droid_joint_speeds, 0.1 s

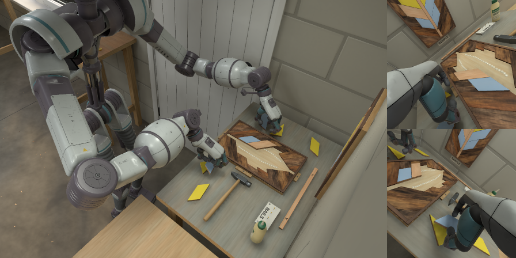R joints 75 36 -100 118 26 -80 95, 557 -19 903, 0 -1 -100, 100 -2 0, 19, tips 24 30 134, 25 84 136, 9 55 79. L joints 28 32 -13 97 41 -72 -7, 699 302 907, 1 -1 -100, -93 37 -1, 27, tips 24 -25 133, 25 -91 135, 8 -55 93. Torso joints 568. Base. Camera 804 -719 1897, -30 62 -73, 89 46 3

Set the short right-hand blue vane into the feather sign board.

[0.13, -0.33, -0.04, -0.38, 0.12, 0.43, -0.49, 0.97, 0.000, 0.000, 0.000, 0.000, 0.000, 0.000, 0.000, 0.000, 0.000, -0.16, -0.04, 0.14, 0.19, -0.52, -0.11, 0.66, 0.77, 0.000, 0.000, 0.000, 0.000, 0.000, 0.000, 0.000, 0.000, 0.000, -0.001, 0.000, 0.000, 0.00]
